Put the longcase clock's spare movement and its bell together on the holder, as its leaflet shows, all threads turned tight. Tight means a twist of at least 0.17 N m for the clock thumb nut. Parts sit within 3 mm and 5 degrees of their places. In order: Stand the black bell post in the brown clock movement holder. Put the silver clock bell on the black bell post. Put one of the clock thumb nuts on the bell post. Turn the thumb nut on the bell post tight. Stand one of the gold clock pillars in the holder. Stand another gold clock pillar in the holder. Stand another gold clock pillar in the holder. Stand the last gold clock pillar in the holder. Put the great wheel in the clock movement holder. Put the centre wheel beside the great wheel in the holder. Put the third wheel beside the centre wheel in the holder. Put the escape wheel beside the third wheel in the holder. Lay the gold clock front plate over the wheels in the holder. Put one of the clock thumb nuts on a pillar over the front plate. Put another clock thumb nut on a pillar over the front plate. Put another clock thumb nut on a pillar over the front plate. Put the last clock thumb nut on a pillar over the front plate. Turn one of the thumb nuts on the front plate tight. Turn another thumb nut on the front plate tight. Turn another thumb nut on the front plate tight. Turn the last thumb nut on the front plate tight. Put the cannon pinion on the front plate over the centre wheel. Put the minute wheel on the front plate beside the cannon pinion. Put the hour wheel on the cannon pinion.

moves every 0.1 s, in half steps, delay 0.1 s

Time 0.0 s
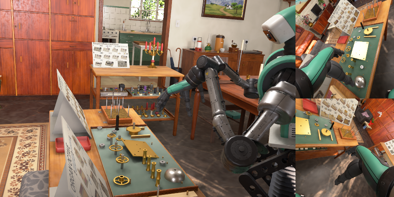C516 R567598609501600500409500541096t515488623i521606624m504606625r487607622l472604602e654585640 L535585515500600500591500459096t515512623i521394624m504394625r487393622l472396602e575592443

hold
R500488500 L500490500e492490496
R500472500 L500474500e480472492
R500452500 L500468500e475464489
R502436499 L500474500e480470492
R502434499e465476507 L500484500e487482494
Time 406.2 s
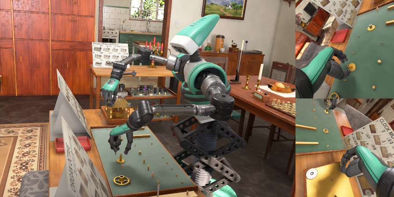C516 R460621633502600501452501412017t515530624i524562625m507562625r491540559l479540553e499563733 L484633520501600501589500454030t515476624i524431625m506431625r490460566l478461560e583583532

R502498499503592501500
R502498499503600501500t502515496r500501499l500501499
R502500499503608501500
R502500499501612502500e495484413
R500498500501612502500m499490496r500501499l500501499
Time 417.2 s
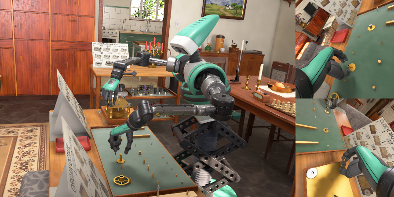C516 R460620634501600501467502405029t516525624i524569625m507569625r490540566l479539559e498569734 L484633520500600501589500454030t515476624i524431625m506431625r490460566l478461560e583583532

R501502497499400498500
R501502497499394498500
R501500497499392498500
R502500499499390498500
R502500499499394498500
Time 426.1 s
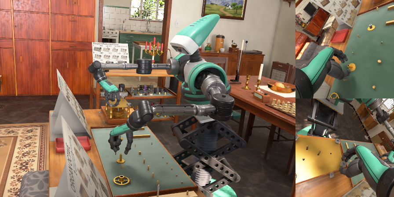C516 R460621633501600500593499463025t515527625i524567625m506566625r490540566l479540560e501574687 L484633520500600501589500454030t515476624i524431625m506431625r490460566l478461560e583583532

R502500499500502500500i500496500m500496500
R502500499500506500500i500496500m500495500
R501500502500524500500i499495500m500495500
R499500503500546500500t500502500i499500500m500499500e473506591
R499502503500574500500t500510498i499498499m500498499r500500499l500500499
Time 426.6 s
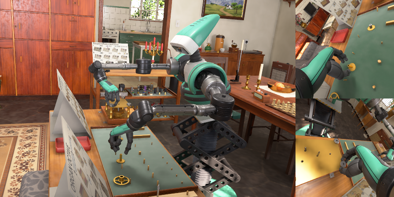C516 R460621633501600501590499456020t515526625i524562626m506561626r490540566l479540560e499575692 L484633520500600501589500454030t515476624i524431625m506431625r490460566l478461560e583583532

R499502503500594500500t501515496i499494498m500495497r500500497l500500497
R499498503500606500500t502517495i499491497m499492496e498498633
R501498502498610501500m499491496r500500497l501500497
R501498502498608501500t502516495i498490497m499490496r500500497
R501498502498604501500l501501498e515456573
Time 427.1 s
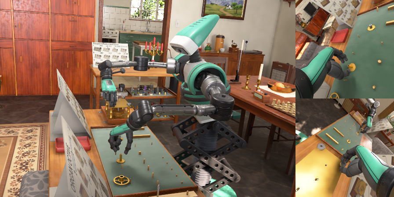C516 R460621633501600502530502405017t515530624i524562625m506562625r490540563l479540557e496574723 L484633520500600501589500454030t515476624i524431625m506431625r490460566l478461560e583583532

R501498502498598501500r500500497l500500498
R503498501498594501500
R503498501500590500500r500501497l500500498
R503498501501590502500e503466489
R503498501501592502500
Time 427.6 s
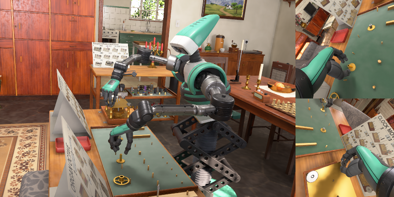C516 R460621633502600501447502415016t514530624i524562625m505562625r491540559l479540553e499562733 L484633520501600501589500454030t515476624i524431625m506431625r490460566l478461560e583583532

R500498500503600501500t503515496r499501499l500501498
R500498500503606501500e493474427
R502498499503610501500
R502498499503612501500r500501499l500501499e498488404
R502498499503612501500
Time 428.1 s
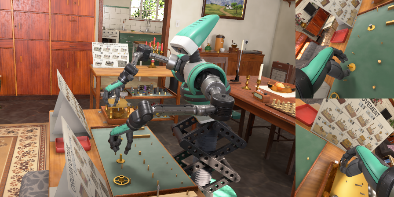C516 R460621633502600500401502489016t515530624i524562625m505561625r490542557l478541551e497557720 L484633520501600501589500454030t515476624i524431625m506431625r490460566l478461560e583583532

R502498499503612501500
R502498499503612501500
R502498499502612499500
R502498499502612499500
R503500501504610499500e534522398
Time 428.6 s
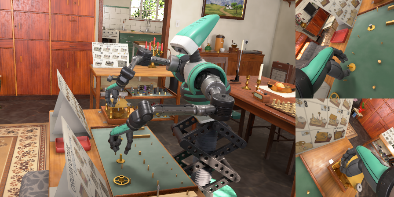C516 R460621634501600500436501577016t514530624i524561625m505561625r490542556l478542550e499562695 L484633520501600501589500454030t515476624i524431625m506431625r490460566l478461560e583583532

R503500501504596499500e543500406
R504498499503574501500t505517495r500501500e543494420
R504498499501544502500
R502496499
R502498499500504500500
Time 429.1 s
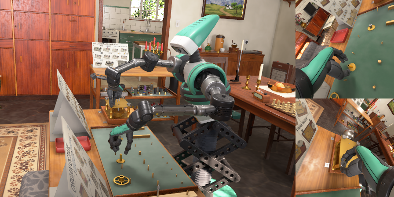C516 R460621634501600501506499600016t513529624i524561625m505561625r490543556l478542550e508564674 L484633520500600501589500454030t515476624i524431625m506431625r490460566l478461560e583583532

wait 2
Rt505514496i498492497m500492497
Rt502506499i499497499m500497499
Rt500499500i500501500m500501500
R503498501500496500500t500499500i500501500
R503498501500476500500t500498500i500501500m500501500
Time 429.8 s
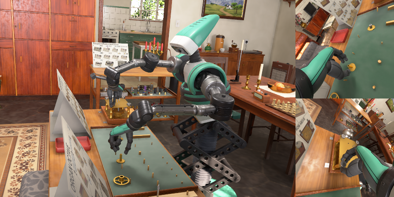C516 R460621634501600501506499600018t513529624i524562625m505562626r490543556l478542550e508565674 L484633520500600501589500454030t515476624i524431625m506431625r490460566l478461560e583583532

R501498502500452500500t500498500i500502500m500502500e477476545
R501498502499426498500t500496500i500505500m500505500e464490571
R500500500499406498500t501496500i499506500m500506500r500500503l500499501e458510590
R500498500498396501500t501498500r500498506l501498505e462508595
R500498500498394501500t501500500m501502500r500499504l500498504
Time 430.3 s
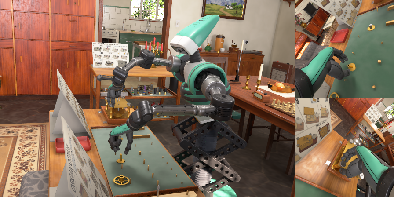C516 R460621634502600501458500591028t513524624i524568626m505567626r490543557l478542551e501562688 L484633520500600501589500454030t515476624i524431625m506431625r490460566l478461560e583583532

R502498499498394501500r500498505l501499506
R502500499499394498500r500499504
R501500502499394498500t501500500r500498503l500500504
R501500502497394499500r500500502l500500502
R501500502497394499500e504508596
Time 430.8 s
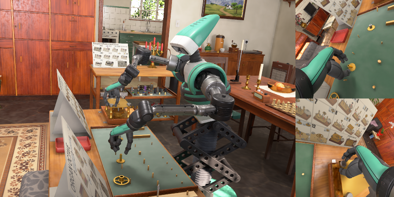C516 R460621633502600501402501518030t514524624i523570626m506569626r490540564l479539558e496561712 L484633520500600501589500454030t515476624i524431625m506431625r490460566l478461560e583583532

R503500501498396501500r500500501
R502500499497398499500
R500502500497398499500e509522554
R498500501497402499500
R498500501497406499500
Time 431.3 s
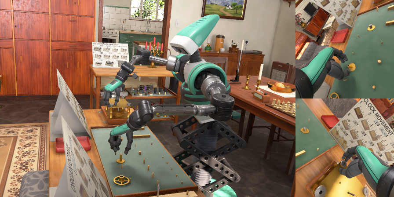C516 R461621633501600502428502431030t515524624i523570626m506569626r490540566l479539559e498565732 L484633520500600501589500454030t515476624i524431625m506431625r490460566l478461560e583583532

R498502501497416499500
R498502501497430497500
R500500500499454496500
R502500499499478498500
hold
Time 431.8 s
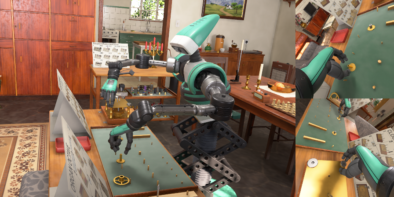C516 R460621634501600501488501401030t515524624i523570626m506569626r490540566l479539559e497574732 L484633520501600501589500454030t515476624i524431625m506431625r490460566l478461560e583583532

hold
R500500500t500501500i500499500m500498500
Rt500505500i500494500m500494500
hold
R500500500t500505500i500494500m500494500
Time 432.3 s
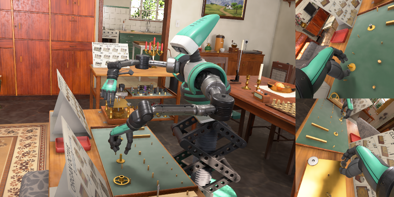C516 R460621633501600500489501401024t515527624i524566626m506565626r490540566l479539559e497574732 L484633520500600501589500454030t515476624i524431625m506431625r490460566l478461560e583583532

Rt500502500i500494500m500494500
Rt500499500i500494500m500499499
Rt500505499i500498499m500497498
Rt501513497i499496498m499494497r500500498l500500498
Rt502524492i498491496m499489495r500500497
R500500500500502500500t503527490i498488495m499487494l501500497
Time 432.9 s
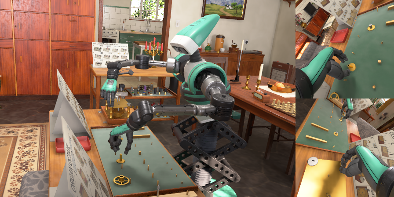C516 R460621633502600501489501401019t515529625i524562626m506563626r490540565l479539559e497574732 L484633520500600501589500454030t515476624i524431625m506431625r490460566l478461560e583583532

R500500500501516502500t503527490i498487495m500485494r500500497
R500500500501532502500r500500497l501501498
R500500500500540500500t502526490r500500497l500500498e504472511
R500500500500542500500r500500497l500500498
R500500500500542500500t505528489m498484493l500500498
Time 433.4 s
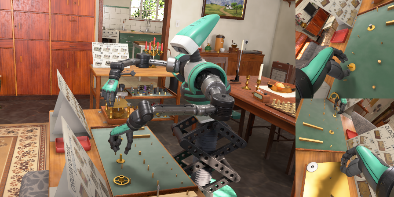C516 R460621633501600501471501404016t514530624i524560625m508563626r491540561l479540555e498571733 L484633520500600501589500454030t515476624i524431625m506431625r490460566l478461560e583583532

R502500499500542500500t506526490r500501497l500501498
R501500497500542500500t508527490l500501498
R501500497502542499500t510530488i497487496m498482492
R501500497502542499500t512534485i497486495m498480491r499501499l500501499
R501500497500542500500t514536483i497485494m499479489l500501499e498478480
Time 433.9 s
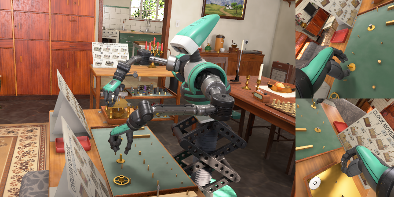C516 R461621633501600501438501421015t509531624i524559625m507563626r491541557l479541552e498565733 L484633520500600501589500454030t515476624i524431625m506431625r490460566l478461560e583583532

R501500497500542500500r499501499
R503500497500542500500t515536483m497479489r500502499
R504500494502542499500t516536483m493478489
R503500495502540499500t519536482
R503500495500526500500
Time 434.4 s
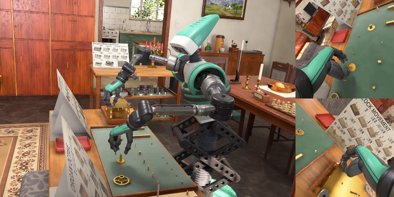C516 R460621633501600501412501452013t506532623i525557624m511563626r490543556l478542551e497561727 L484633520500600501589500454030t515476624i524431625m506431625r490460566l478461560e583583532

Rt522537482m493477488
hold
Rt523537481m494476487
Rt516529489i497490496m494480490
Rt507510498i499497499m500493498
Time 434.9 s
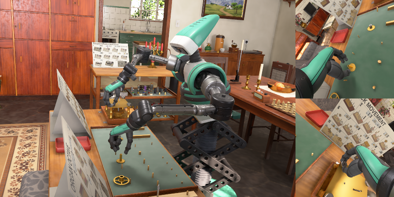C516 R460621633500600500409500459013t506531623i525557624m509563626r490543556l478542551e497561726 L484633520500600501589500454030t515476624i524431625m506431625r490460566l478461560e583583532

Rt499500500i500500499m505501500
Rt499499500i500501500m503502500
R503500497501496497500t501499500i500502500m501502500
R502498499501480497500t502499499i500503500m502502499
R501498502499458498500t503495500i500506500m501504499r500499501l500499501
